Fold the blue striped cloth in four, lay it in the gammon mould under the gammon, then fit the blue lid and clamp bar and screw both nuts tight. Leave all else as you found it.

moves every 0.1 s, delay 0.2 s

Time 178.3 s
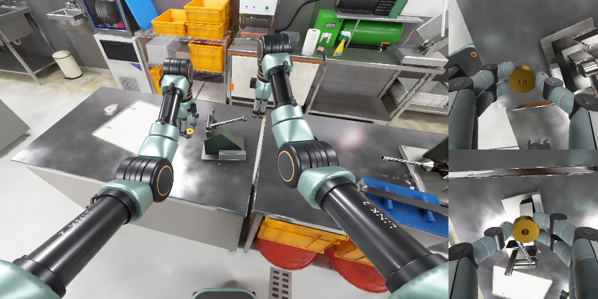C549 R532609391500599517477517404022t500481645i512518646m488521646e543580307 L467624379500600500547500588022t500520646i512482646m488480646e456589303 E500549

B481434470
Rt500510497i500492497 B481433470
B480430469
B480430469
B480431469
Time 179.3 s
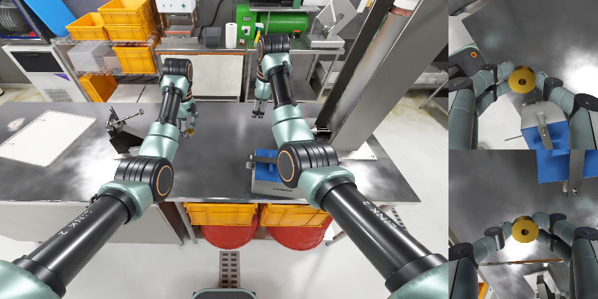C549 R532609391500599517477517404022t500480645i512518646m488521646e543580306 L467624379499600500547500588022t500520645i512482646m488480646e457589303 E500549

B486452479
B488458481
B491466485
B493474488
B495480491
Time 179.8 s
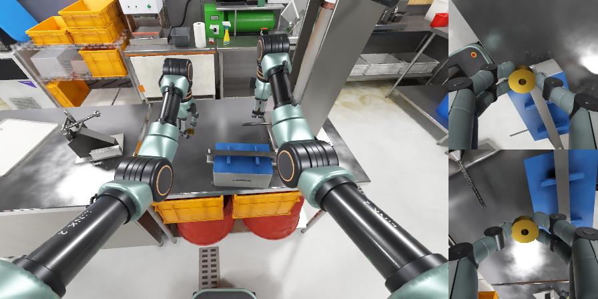C549 R532609391500599517477517404022t500480645i512518646m488521646e542580307 L467624380499600500547500588022t500520645i512482646m488480646e455589304 E500549

B497488494
hold
hold
hold
Ri500493498
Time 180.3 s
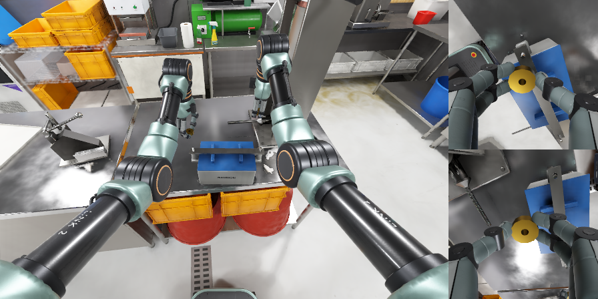C549 R532609391500599517477517404022t500480645i512518646m488521646e541580307 L466624380499600500547500588022t500520645i512482646m488480646e455589304 E500549

hold
hold
R507520486495501500500 L509512494
R510542475491501500500 L515524491500501500500
R512553471489501500500 L512520492
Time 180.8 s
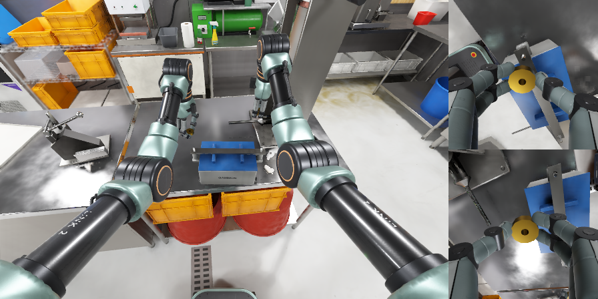C549 R532609390500599517477516404022t500480645i512518646m488521646e543582306 L467624380499600500547500589022t500520645i512482646m488480646e457590303 E500549

R511547473489501500500
R507531481492501500500
hold
R500499498
hold
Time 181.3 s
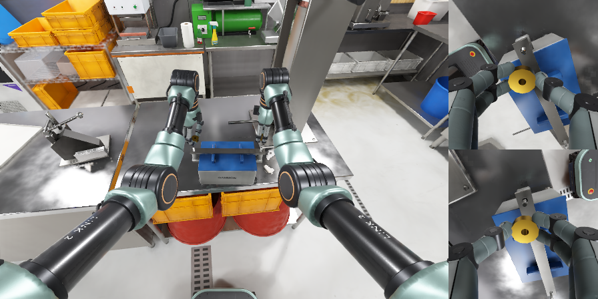C549 R537631379500600500475500403022t500480645i512518646m488521646e545593301 L471631377499600500547500588022t500520645i512482646m488480646e459592301 E500549

hold
hold
hold
R501498499
hold
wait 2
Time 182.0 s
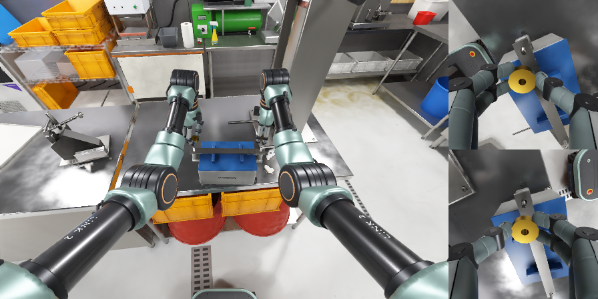C549 R538631379500600500475500403022t500480645i512518646m488521646e545593301 L471631377500600500547500588022t500520645i512482646m488480646e459592301 E500549

R502508497 L496508501
R505517496 L493517503
R505519497 L492520503
R504515498 L493517502
R502512497 L496512500
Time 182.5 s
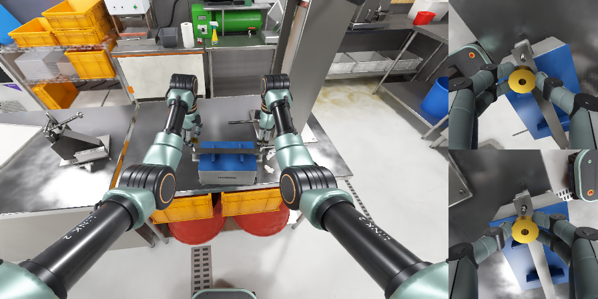C549 R539636378500600500475500403022t500480645i512518646m488521646e546594301 L469636379499600500547500588022t500520645i512482646m488480646e458593301 E500549

R501509497 L498507499
R501506498 L500505498
R501506498 L500505498
R500505499 L500505498
R500504499 L499505499
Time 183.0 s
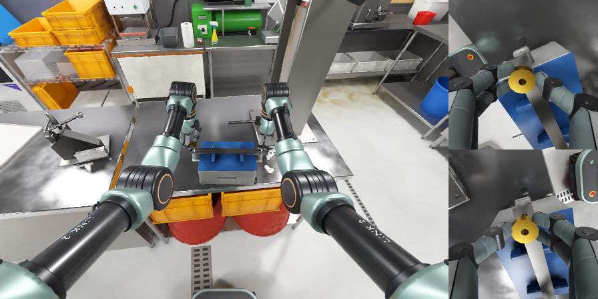C549 R540642378500600500475500403022t500480645i512518646m488521646e547597299 L468642380500600500547500588022t500520645i512482646m488480646e456593301 E500549

R500502498
hold
hold
hold
hold
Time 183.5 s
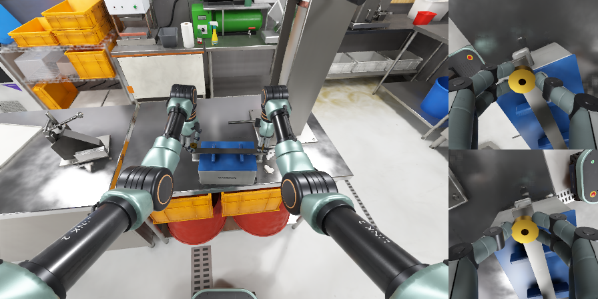C549 R540644378500600500475500403022t500480646i512518646m488521646e547597299 L468644380500600500547500588022t500520645i512482646m488480646e456594301 E500549

R500504498 L500504498
R500509498500504500500i500494498 L500509498500504500500
R500507498500524500500 L501507498500524500500t500490496i500506498
R500501498501546500500 L501501498500546499500
R500499497501557500500 L501499497500557499500
R500499498500559501500 L501499497500560500500
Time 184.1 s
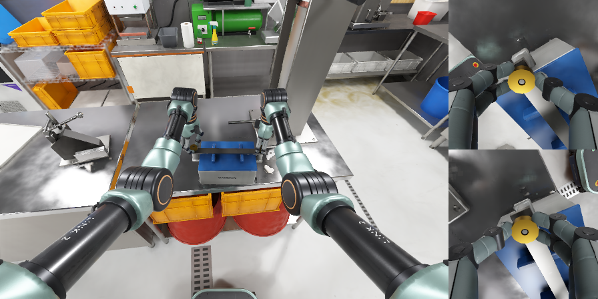C549 R540647378500600500453500412022t500480646i512518646m488521646e547597299 L468647380500600500567500574022t500520645i512482646m488480646e456594301 E500549

R499498498500558501500 L501499497501559500500
R499498498500559500500 L501499496500558500500
R499499498500559500500 L501499496500558500500
R499498499500556500500 L501499496500557500500
R499498499500557500500i500495499m500491497 L500499495500557500500
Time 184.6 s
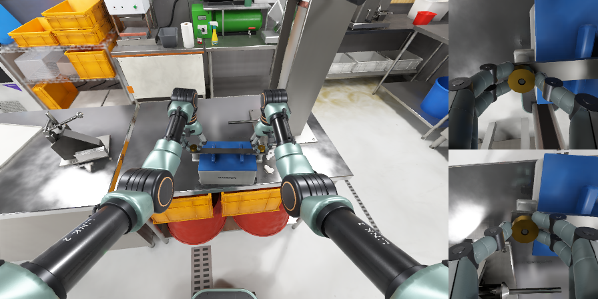C549 R540647377500600500400500501022t500480646i512518646m488521646e547598298 L468647379500600500597500476022t500520645i512482646m488480646e456595300 E500549

R500498499501557500500 L500499496499557500500
R500498499501557500500 L500499496499557500500
R500499500500557500500 L499499495500557500500
R500498500500556500500 L499499496500556500500
R501498500501557500500 L499499496499557500500t500492498i500508498
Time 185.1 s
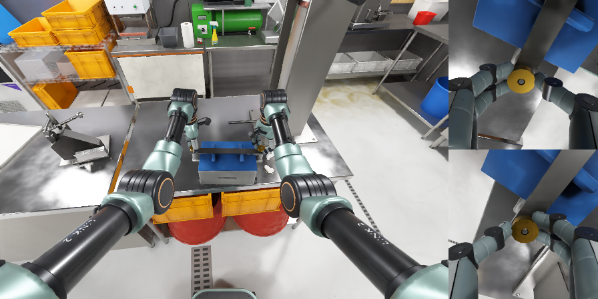C549 R539647377500600499459501591022t500480646i512518646m488520646e547598298 L468647379500600501518501402022t500519645i512481646m488479646e457596299 E500549

R501498500501556500500 L498499496499556500500
R501498500501558500500 L498499497500557500500
R501498500500557500500 L498499497500556501500
R502498500500557500500 L498499497500557501500
R502498499501556500500 L498499498500557500500
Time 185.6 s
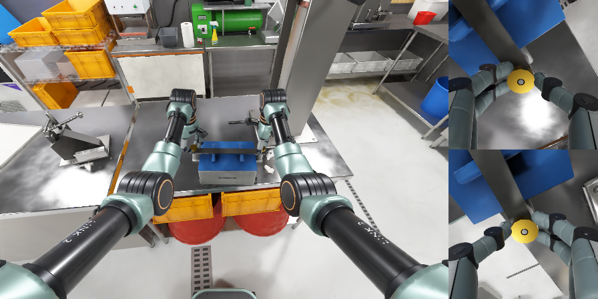C549 R539647378500600500550500586022t500480646i512518646m488520646e547598298 L468647378500600501431501428022t500519645i512481647m488479646e456596299 E500549

R502498499501558499500 L498499498500558500500
R502498499500560500500 L498499498500559501500
R502498499500559500500 L499499499500559501500
R502498498500559500500 L499499499500559501500
R502498498500560500500 L499499499500560500500
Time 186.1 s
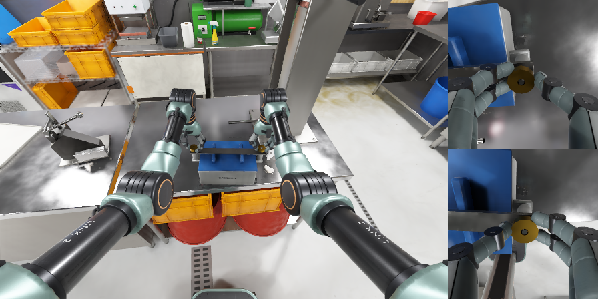C549 R539647378499600500600501498022t500480646i512518646m488520646e547597298 L467647379500600501403500525022t500519645i512481647m488479646e456596299 E500549

R502499498500559500500 L499498499500558500500
R502498498500560500500 L500498499500559500500
R501498497500549500500 L500499499500550501500
R501498498500524500500 L500499498500525501500
R500498498 L500498498501508500500
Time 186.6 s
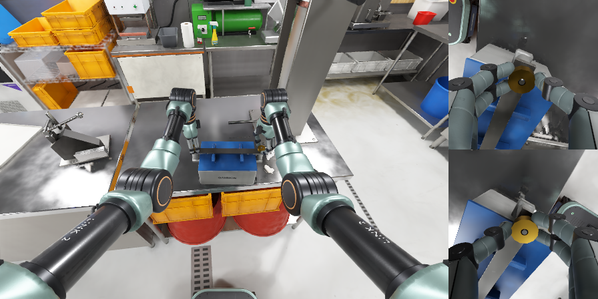C549 R540647378500600500546500411022t500480646i512518646m488520646e547598299 L467647379500600500476500597022t500520646i512482646m488480646e455595300 E500549

R500498498500501500500
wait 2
Rt500506498i500498499m500496499 Lt500495498i500504499m500505499
Rt500501500i500499500m500499500 Lt500499500i500501500m500501500
Rt500499500i500501500m500501500 L500498498500501500500t500501500i500499500m500499500
R500498498500501500500t500497500i500503500m500502500 Lt500502500i500497500m500497500
Rt500497500i500504500m500504500 Lt500503500i500496500m500496500
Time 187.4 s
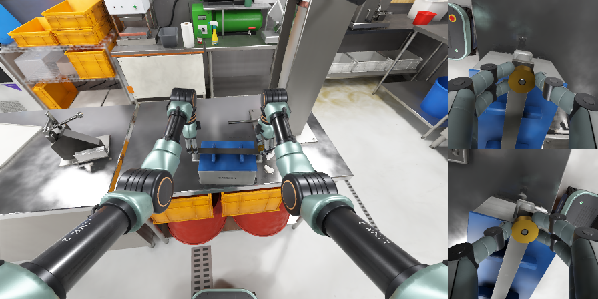C549 R540647378500600500533500406024t500479646i512518646m488521647e547598299 L468647379500600500490500600024t500521646i512481647m488479647e456595300 E500549

R500499498500496500500t500494500i500506500m500506500 L500499498500496500500t500506500i500494500m500495500
R499499498500476500500t500496500i500505500m500503500 L500499498500476500500t500504500m500498500
R499499498500454499500t500497499i500504500 L500499497500454500500m500499500
R498499498500443499500 L500499497500444500500
R499499498500441500500 L500499497500441500500i500499500
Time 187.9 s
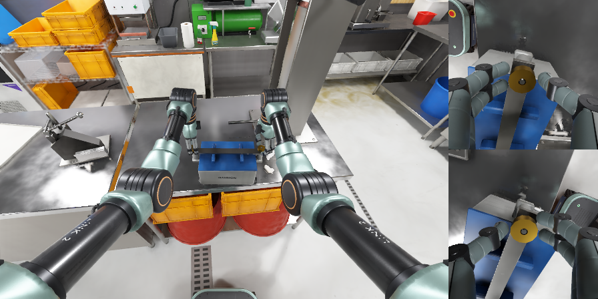C549 R540647378500600500546500411035t500473646i512524647m488526647e547598299 L467647380500600500476500597035t500527646i512476647m488474647e456595300 E500549

R499499498500441500500 L500498498500441500500
R500499497500442500500 L500499498500441500500
R500499497500440500500 L500499498500440500500
R500498498500440500500 L500499497500440500500
R500498498500440500500 L500499497500440500500
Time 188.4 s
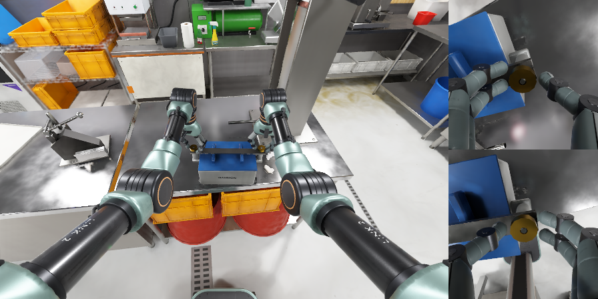C549 R539647378500600500600500508037t500472645i512526647m488526647e547598299 L468647379500600500401500516036t500527646i512474647m488474647e456595300 E500549

R500499498500440500500 L500499498501440500500
R501499498500441500500 L500498498501441500500
R501499498500444500500 L500498498500444500500
R501499498500443500500 L500499498500443500500
R501499498500443500500 L500499498500443500500
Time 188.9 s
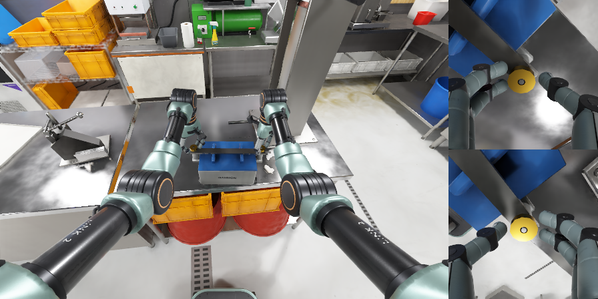C549 R539647378500600500549500587037t500472645i512526647m488526647e547598298 L468647379500600500432500427036t500527646i512474647m488474647e456596299 E500549

R501498499500443500500 L500499498500443500500
R500498499500444500500 L500498499501444500500
R500499499500443500500 L500498499501443500500
R500499499500443500500 L501499498500443500500
R500499499500443500500 L501499498500443500500
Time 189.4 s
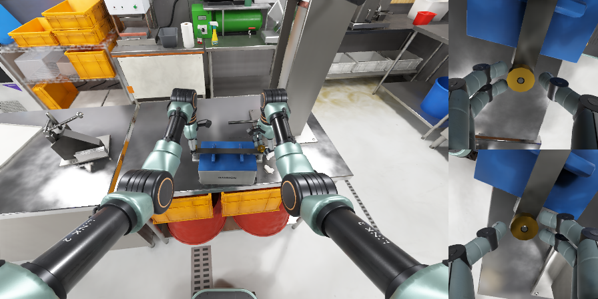C549 R540647378500600500449500586037t500472645i512526647m488526647e547598298 L468647379500600500529500404036t500527646i512474647m488474647e456596300 E500549

R500498499500443500500 L500499499500443500500
R500499499500442500500 L500499499501442500500
R500499499500442500500 L500498499501442500500
R500499498500441500500 L500499499500441500500
R500498498500440500500 L499499499500440500500
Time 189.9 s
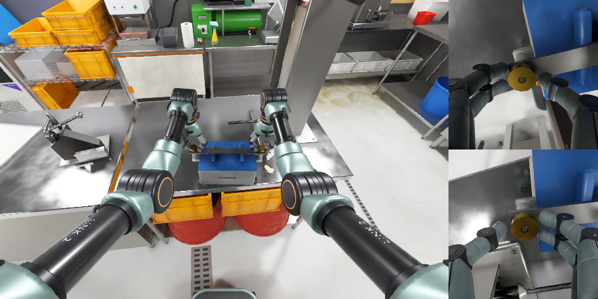C549 R540647378500600500401500488037t500472645i512526647m488526647e547597299 L468647379500600500599500488036t500527646i512474647m488474647e456596300 E500549

R500499499500441500500t500504500i500495500m500495500 L499499499500441500500t500494500i500506500m500505500
R500499499501440500500 L499499498500440500500
R500499498501453500500t500504500i500495500m500495500 L500498499500453500500t500494500i500506500m500505500
R500499498500476500500t500504500i500495500m500495500 L500499498500477500500t500499500i500506500m500505500
R499498498500506500500t500504500i500495500m500495500 L500499498500506500500t500500499i500506500m500505500
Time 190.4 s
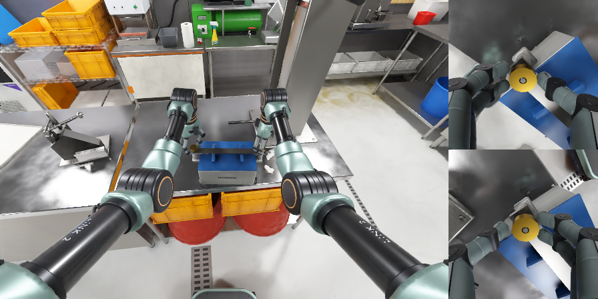C549 R540647378500600500463500407030t500476645i512522647m488523647e547598299 L468647379500600500558500582027t500523646i512479647m488478647e456595300 E500549

R500498498500536500500t500504500i500495500m500499500 L500499497500535500500i500501499m500505500
R500499498500554500500t500502499i500498499m500497499 L500499497500554500500t500495499i500503499m500501500
R500499499500558500500t500505498i500497499m500494498 L500499498500559500500t500491498i500505498m500502499
R500499499500558500500t500506497i500497498m500492497 L500499498500558500500t500489497i500507498m500504498
R500499499500557500500t500506498i500496498 L500499498500557500500t500489497i500508498m500505498
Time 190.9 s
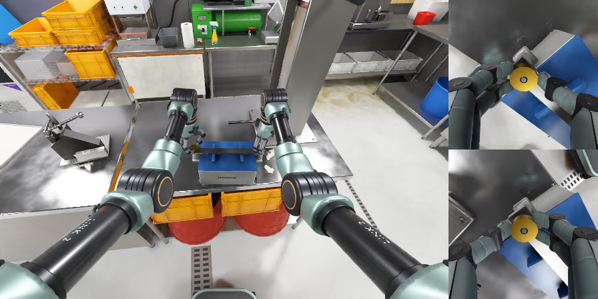C549 R540647378500600500435500424024t500478646i512518647m488521647e547598299 L468647379500600500582500558025t500523646i512481647m488482647e456595300 E500549

R500498499500558500500t500507498i500495498m500492497 L500499497500558500500i500509497m500506498
R501498499501558500500i500494498m500491497 L499499497500558500500i500510497m500507498
R501498499501557500500t500508498 L499499498500557500500t500490496
R501498499500557500500 L499499498500556500500
R501498499500557500500 L499499498500557500500
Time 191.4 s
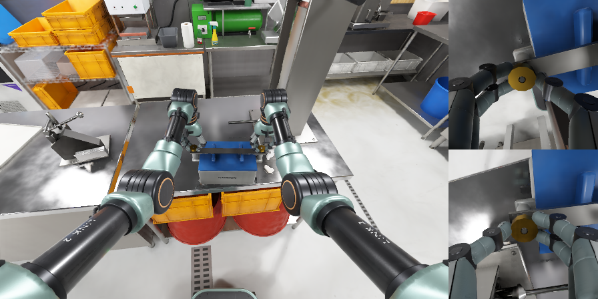C549 R540647378500600500402500519023t500479645i512518646m488520646e547598298 L468647379499600500590501457023t500521646i512480647m488482647e456596300 E500549

R501498499500558500500 L499499498500558500500
R501498499501558500500 L500499498500558500500
R501498499501558500500 L500499498499558500500
R501498499500558500500 L500498498499558500500
R501498499500556500500 L500498498500556500500
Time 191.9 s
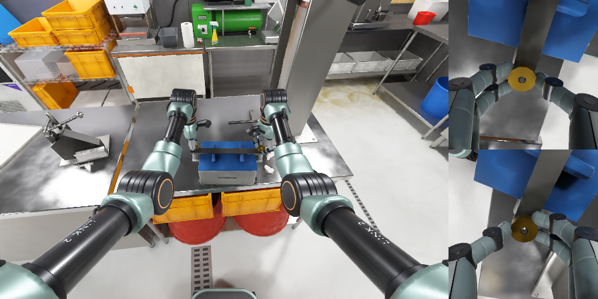C549 R539647377500600500468500595023t500479645i512518646m488520646e547598298 L468647379500600501508501400022t500520645i512480647m488482647e456596299 E500549

R501498498500556500500 L500499498500556500500
R501498498500557500500 L500499498500557500500
R501498498500559500500 L500498497500559500500
R501498498500559500500 L500498497500559500500
R501498498500560500500t500508497i500496499m500492498 L500499497500560501500
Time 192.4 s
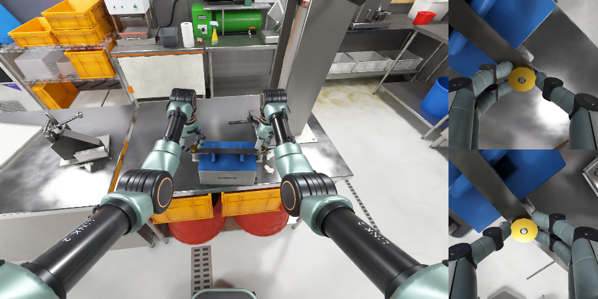C549 R539647378500600500567501574022t500479645i512517646m488520646e547598298 L468647379500600500417500444022t500520645i512481647m488482647e456595299 E500549

R501498498500559499500 L501499497500559501500
R501498498500559499500 L501499497500559500500
R500498498501559500500 L500498497500559500500
R500498498501560500500 L500498497500560500500
R500498498500560500500 L500499497500560501500
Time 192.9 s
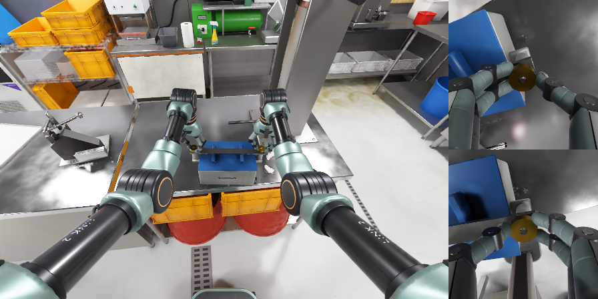C549 R539647378500600499597500475023t500479645i512517646m488520647e547597298 L468647379500600500412500548022t500521645i512481647m488482647e456595300 E500549

R500498498500556500500 L500499497500556501500
R500498498500536500500 L500498497500536500500
Rt500507498i500497499m500493498 L499498498500512500500
R500498499500502500500t500505498i500498499m500494498 L499498498500502500500
hold
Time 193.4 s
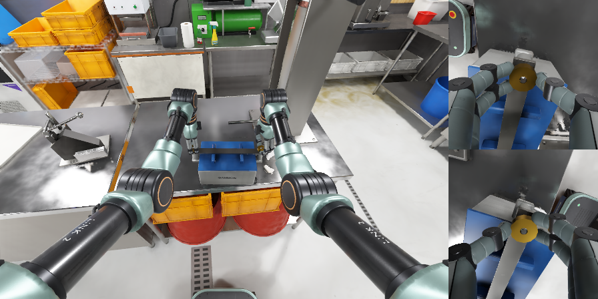C549 R539647378500600500535500406023t500479645i512517646m488520647e547598298 L468647379500600500488500599022t500521645i512482647m488483647e456595300 E500549

hold
Rt500504499i500498500m500495499 Lt500492498i500507498m500505498
R499498498t500501500i500499500m500498500 Lt500497499i500502499m500502499
Rt500499500i500501500m500501500 Lt500501500i500499500m500499500
R499499498500501500500t500498500i500502500m500502500 L500499498500501500500t500502500i500498500m500498500
Rt500497500i500503500m500503500 Lt500503500i500497500m500497500
R499499498500496500500t500496500i500504500m500504500 L499499498501497500500t500504500i500496500m500495500
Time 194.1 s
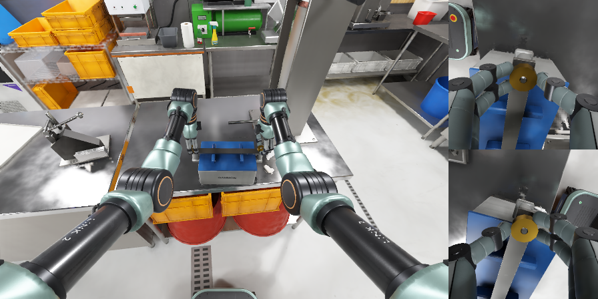C549 R539647378500600500533500406025t500478645i512519647m488522647e547597299 L468647379500600500490500600025t500523646i512480647m488482647e456595300 E500549

R500499498500476500500t500498500 L499499498501476500500t500505500i500494500m500493500
R500499498500454500500t500498500i500504500 L499499498500454500500t500502500m500495500
R500499498500444500500m500501499 L499498499500444500500
R500499498500442500500 L499498498500441500500
R499499498500441500500t500499500 L500499498500441500500
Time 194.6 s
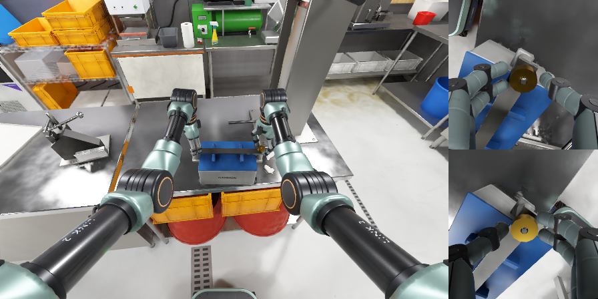C549 R539647378500600500578500437034t500474645i512525647m488526647e547597299 L468647379500600500440500580037t500528646i512474647m488474647e456595300 E500549

R499499497501440500500i500501500 L500499497500440500500
R500499497501441500500 L500498498500441500500
R501499497500442500500 L500499498500443500500
R501498498500443500500 L500499498501443500500
R500498499500442500500 L500499497501441500500
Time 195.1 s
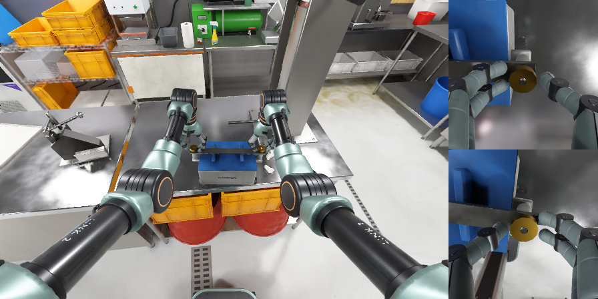C549 R539647378500600500596500529036t500473645i512526647m488526646e547598298 L468647379500600500400500495037t500528646i512473647m488474647e456595300 E500549

R500498499500441500500 L500499497500441500500
R500498498500442500500 L500498498500443500500
R501499498500443500500 L500498499500443500500
R501499498500445500500 L500499498500444500500
R501499499500445500500 L500499498501445500500
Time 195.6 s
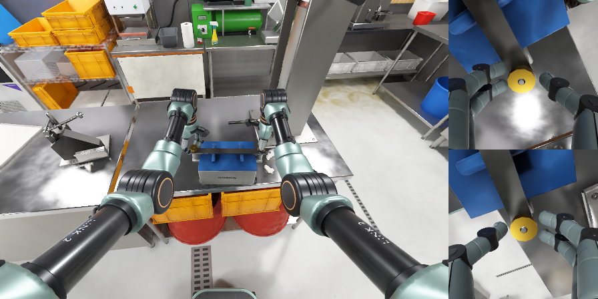C549 R539647378500600500520500598036t500473645i512526647m488526646e547598298 L468647379499600500457500410037t500528646i512473647m488474647e456596300 E500549

R501499499501444500500 L500499498501444500500
R500499499501442500500 L501499499500443500500
R500499498500443500500 L501499499500443500500
R500498499500444499500 L500498499501444500500
R500498499500444499500 L500499498501444500500
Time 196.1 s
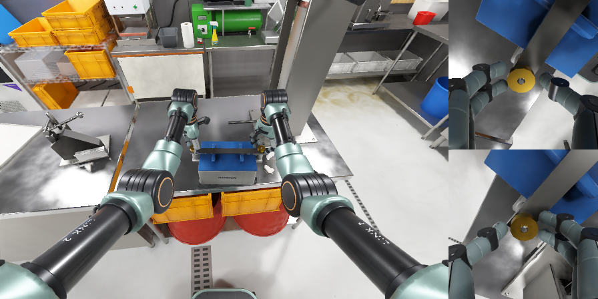C549 R540647378500600500426500567036t500473645i512526647m488526646e547598298 L468647379500600500555500417037t500528646i512473647m488474647e456595300 E500549

R500499499500444500500 L500499498500443500500
R500499499500443500500 L500499499500443500500
R500499499500442500500 L500498499500442500500
R500499498500440500500 L499498499500441500500
R500499498500441500500t500504500i500495500m500496500 L499499499501441500500t500494500i500506500m500505500
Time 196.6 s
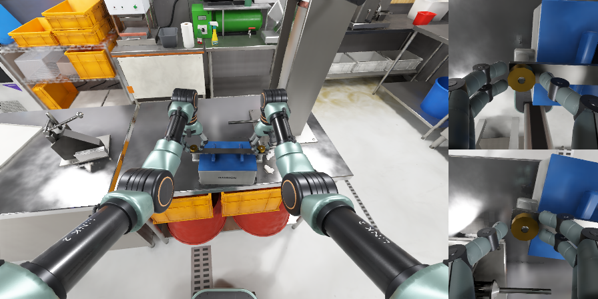C549 R540647378500600500405500469036t500473645i512526647m488526646e547598299 L468647379500600500600500507037t500528646i512473647m488474647e456595300 E500549

R499499498500441500500 L499499499501440500500
R499498499500452500500t500504500i500495500m500496500 L500499498500452500500t500494500i500506500m500505500
R500499499500473500500t500504500i500495500m500496500 L500498498500473500500t500494500i500506500m500505500
R500499498501502500500t500504500i500495500m500496500 L500499498500502500500t500499500i500503500m500505500
R500499498501532500500t500501500i500499500m500496500 L500499497500533500500i500501499m500505500
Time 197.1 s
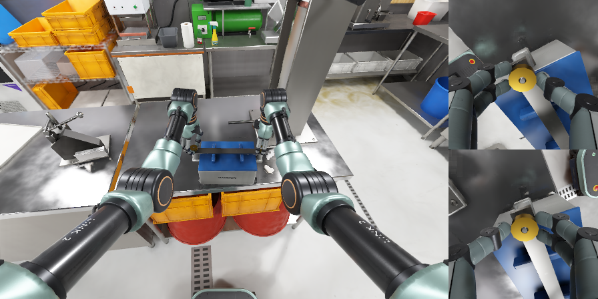C549 R540647378500600500472499404027t500477645i512521647m488522646e547597299 L468647379500600500550500587026t500522646i512479647m488479647e456595300 E500549

R500499498500552500500t500502499i500498499m500498499 L501499497500552500500t500496498i500504498m500501499
R500499499500558500500t500506498i500496498m500496498 L501499498500558500500t500491497i500507498m500502499
R501499499500560500500t500510497i500493498m500493498 L500499498500560500500t500489497i500508498m500503499
R501499498500558500500m500493498 L500499498500558500500t500489497i500509498m500505499
R500498498500558500500i500493498m500493498 L499499498500557500500t500489497i500511497m500507498
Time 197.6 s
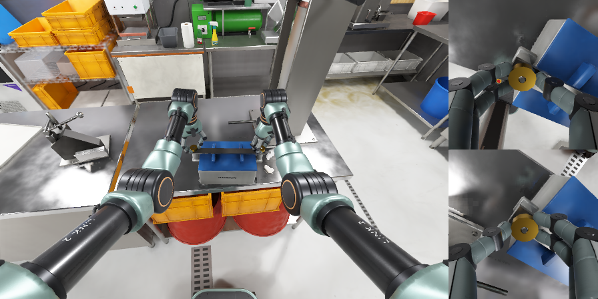C549 R540647378500600500410500456023t500480645i512519646m488520646e547598299 L468647379500600500598500521023t500520646i512480647m488481647e456595300 E500549

R500498498500557500500i500492498 L499499498500557500500
R500499498500557500500 L499499498500558500500t500490496
R500499498500557500500i500493498m500493498 L499499498500557500500
R500498499501556500500 L500499498500556500500
R500498499501556500500 L500499498500556500500
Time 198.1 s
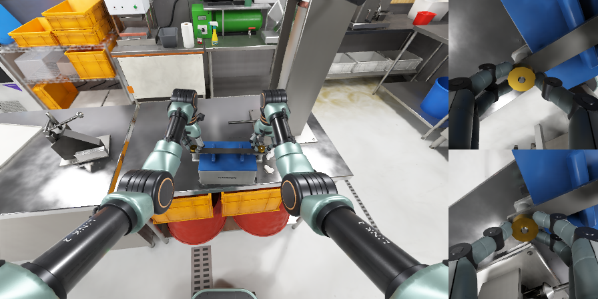C549 R540647378500600500417500556022t500480645i512519647m488520646e547598299 L468647379500600500567500426022t500520646i512480647m488482647e456596300 E500549

R500499499500556500500 L500499498500556500500
R500499499500556500500 L500499499500556500500
R500498499501556500500 L500499499499556500500
R500499499501556500500 L500499498499556500500
R500499499500556501500 L501499498500556500500
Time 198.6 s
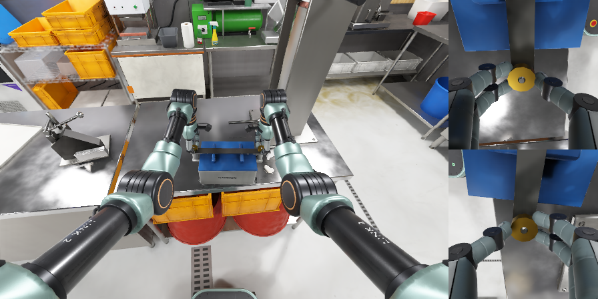C549 R540647378500600500496500600022t500480645i512518646m488520646e547598299 L468647379500600501480501402022t500520645i512480647m488482647e456596299 E500549

R500498499500559501500 L501499498500559500500
R500498499500559500500 L501499498500559500500
R500499499500560500500 L501499498499560500500
R500499499501559500500 L501499498500559500500
R500499499500559500500 L501499498500559500500
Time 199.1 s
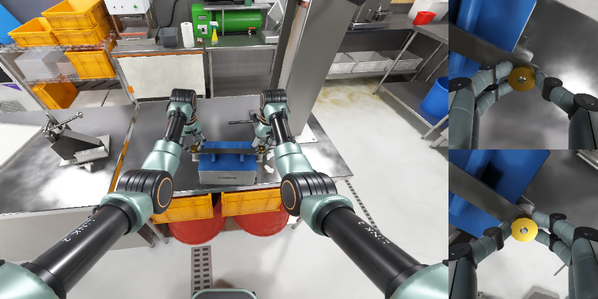C549 R539648378500600500591500542022t500480645i512518646m488520646e547598298 L468647379500600500402500481022t500520646i512480647m488482647e456595300 E500549

R500498499500558500500 L501499497500559501500
R501499499500559500500 L501499497500559501500
R501499499500560500500 L501499497500559500500
R501498499500561500500 L500499497500560500500
R501499499500557500500 L500499497500557500500
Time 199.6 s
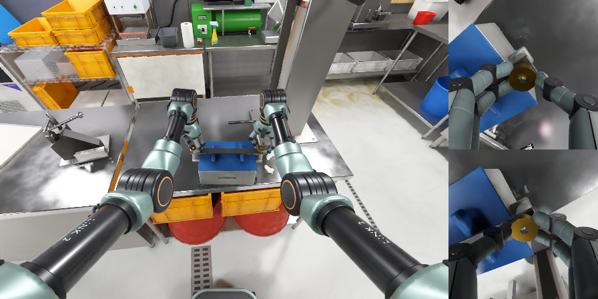C549 R539648378500600500585500448022t500480645i512518646m488520646e547598299 L468648379500600500429500571022t500521646i512481647m488482646e456595300 E500549

R501499499500539500500 L500499498500540501500
R500498498500516500500
L500498498500503500500
hold
hold
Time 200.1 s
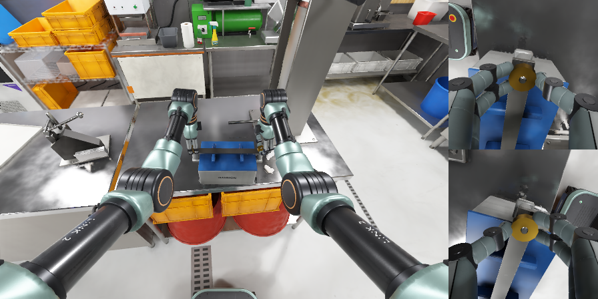C549 R539648378500600500533500406022t500480645i512518647m488520646e547597299 L468648380500600500490500599022t500521646i512481647m488483646e456595300 E500549

hold
Rt500505498i500496499m500496499 Lt500493498i500505498m500504499
Rt500501500i500499500m500499500 L499499498500501500500t500499500i500501500m500501500
Rt500499500i500501500m500501500 Lt500501500i500499500m500499500
R500499498500501500500t500498500i500503500m500503500 Lt500502500i500498500m500497500
Rt500497500i500504500m500504500 Lt500503500i500496500m500496500
R500499498500497500500t500495500i500506500m500505500 L499499498500496500500t500506500i500493500m500493500
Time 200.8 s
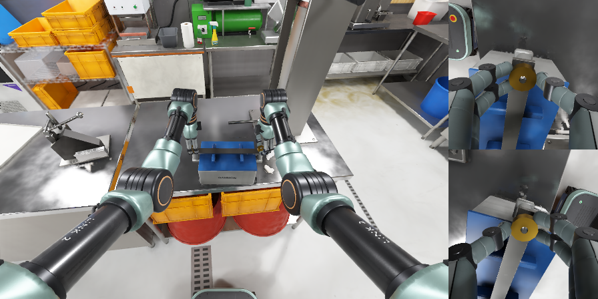C549 R539647378500600500533500406025t500478645i512520647m488521647e547597299 L468648379500600500491500600025t500522646i512479647m488482647e456595300 E500549

R500499498500476500500m500503500 L499499498500476500500t500504500i500495500m500493500
R500499498501454500500 L499498498500454500500m500496500
R500499498501444500500 L499498498500444500500
R499499498500441499500 L500499498501442500500
R499498498500441499500 L500499498500441500500i500501500
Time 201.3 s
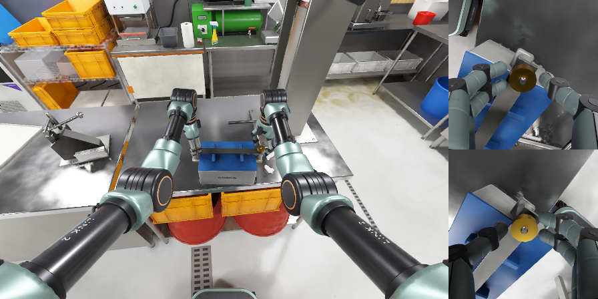C549 R539648378500600500571500429035t500473645i512526647m488526647e547598299 L468647379500600500448500585037t500527646i512473647m488474647e456595300 E500549

R500498498500441500500 L500499498500441500500
R500499497500440500500 L499498498500440500500
R500499498500441500500 L500499497500441500500
R500499498500441500500 L500498497500441500500
R501498498500441500500 L500499497500441500500
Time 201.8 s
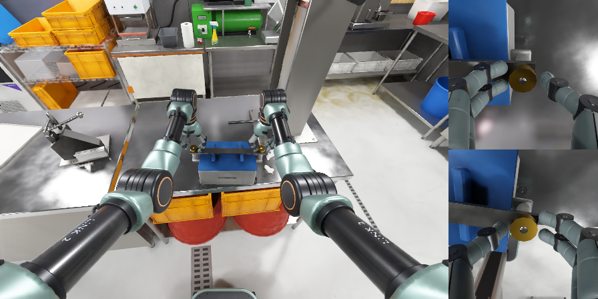C549 R539648378500600500591500541036t500473645i512526647m488526647e547598298 L468648379500600500402500482036t500527646i512474647m488474647e456595300 E500549

R501499498500441500500 L500499498500441500500
R501499498500442500500 L500499498500443500500
R500499498500443500500 L501498498500443500500
R500499498500445500500 L501499498500444500500
R500498499500443500500 L500499499501443500500
